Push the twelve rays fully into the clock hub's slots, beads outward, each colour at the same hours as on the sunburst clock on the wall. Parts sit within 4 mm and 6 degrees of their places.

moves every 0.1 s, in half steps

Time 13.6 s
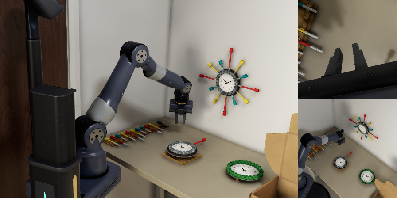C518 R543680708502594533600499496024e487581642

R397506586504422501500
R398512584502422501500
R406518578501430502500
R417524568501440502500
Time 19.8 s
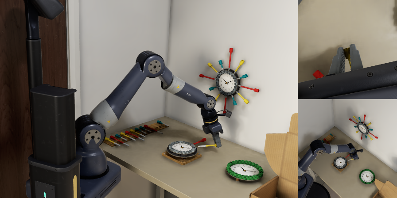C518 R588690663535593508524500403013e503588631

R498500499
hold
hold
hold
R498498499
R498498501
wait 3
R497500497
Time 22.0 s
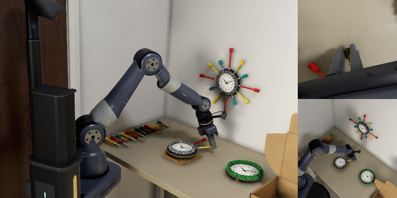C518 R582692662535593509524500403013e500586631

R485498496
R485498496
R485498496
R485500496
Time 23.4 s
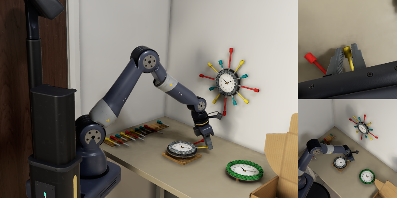C518 R578692661535593509524500403024e497583630

R502498501
R502492501
R500482500
R495466503
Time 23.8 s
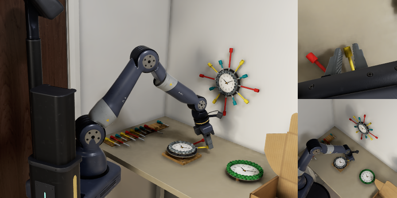C518 R578690661535593509524500403024e497583630

R488454507500496500500
R471452521500484500500
R452462539499470502500
R428476559499450502500
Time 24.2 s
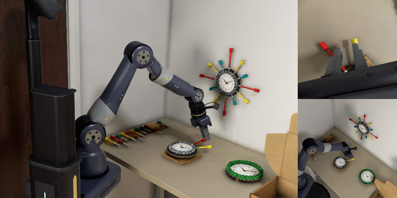C518 R572681666533593512536500407024e490578629

R407490572500432500500
R397496579500420500500
R391498584499414502500
R391500586499412502500
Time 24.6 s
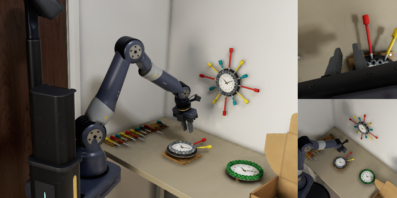C518 R551680682522594527580499440024e481574630

R388500587501410502500
R391500586501410502500
R391502586499408502500
R391506586500410500500
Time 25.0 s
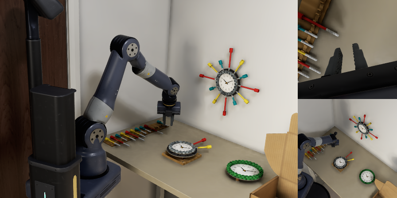C518 R527680701500594534600499503024e477574636

R391512584499414502500
R397520579499420502500
R407526572499430502500
R431526553502450501500
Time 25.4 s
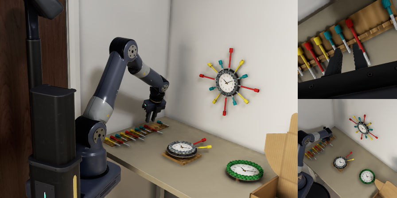C518 R505684718481594527581499558024e475579648

R452524537502470501500
R474514520500486500500
R490506507
hold
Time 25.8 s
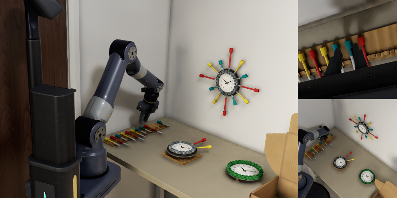C518 R498688724478594524572499569024e475581653

R501500498501500502500
hold
R501500498500500500500
hold
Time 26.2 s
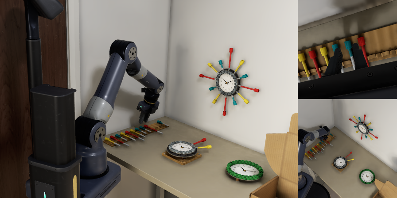C518 R498688724477594525572500569024e475582653

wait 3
R501498498
hold
hold
R495516503
R492534506
R490540507
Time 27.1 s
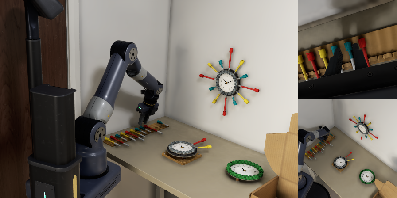C518 R498692725477594524572500569024e476583655

R492534508
R494524507
R497514503
R498506499
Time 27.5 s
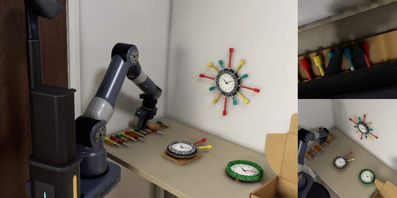C518 R496698726477594524572500569024e477586658

hold
hold
hold
R501498498500500500485
hold
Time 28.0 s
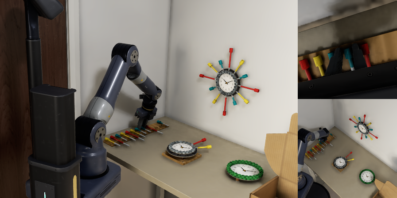C518 R496698726477594524572500569018e477586659

hold
hold
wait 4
R499494498
R499484498
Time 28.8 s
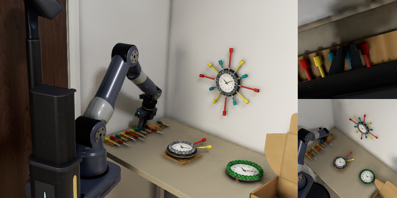C518 R496698726477594524572500569014e477586658

R501466496
R505446495500502500500
R517438484500510500500
R532442467500524500500
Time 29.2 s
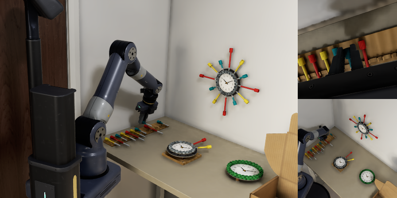C518 R498688725478594525574499567014e474581653

R552456448500542500500
R569478432500560500500
R583492419500576500500
R591496411500588500500
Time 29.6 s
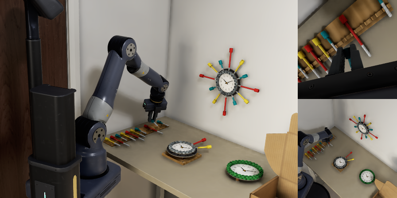C518 R512682711490594533595500530014e474575641

R594498410501592498500
R592500409499592498500
R591500411498592499500
R594500410500594500500
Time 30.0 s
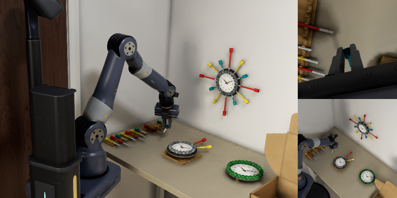C518 R532682692512594532593500463014e475572632

R596498408501594498500
R594498408498594499500
R592500409498594499500
R594500410498594499500
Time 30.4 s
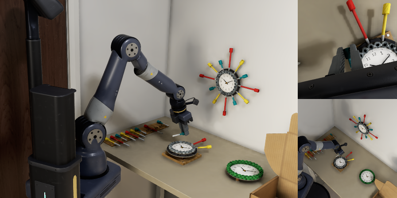C518 R552681672530594517547501411014e480573628

R594500410498590499500
R594498410499584498500
R591500413499570498500
R583504419498550499500
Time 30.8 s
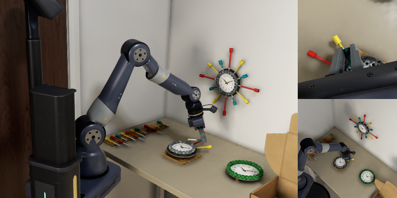C518 R572681653534594497487501401014e490577627

R566514433498532499500
R543524452498516499500
R520530474
R500532492
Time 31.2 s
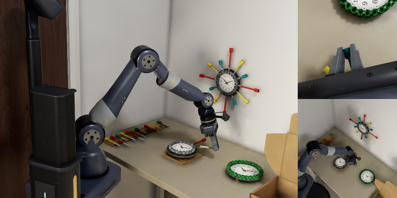C518 R583686642533594491472500404014e498582625

R490528499
R491516502
R496506501
R498502501
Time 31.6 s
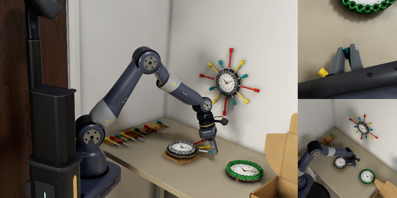C518 R581690642533594491473500404014e499583626

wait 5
R498498499
hold
hold
hold
R496500501
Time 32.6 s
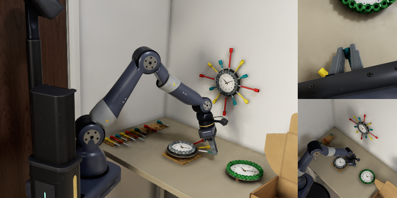C518 R581691642533594491473500404014e499583626

R493502502
R491504502
R489506501
R489506503
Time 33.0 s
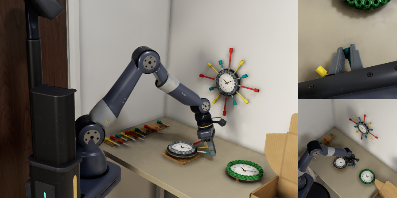C518 R579692643533594491473500404014e499583626

R491504504
R491504502
R489502501502502499500
R487500503
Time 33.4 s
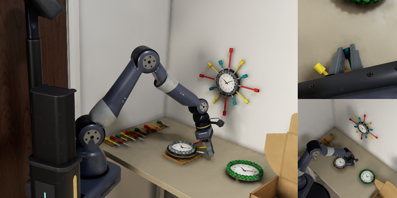C518 R577693643533594492472501404014e498583626

R487498503500500500500
R484500504
R484500504
R480500505
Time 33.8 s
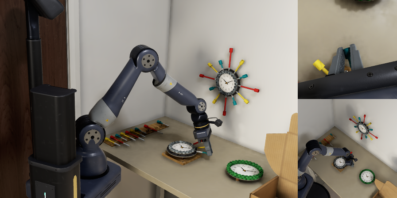C518 R576692644534594491472501404014e497582626

R482498503
R482498503
R482498503
R482498503
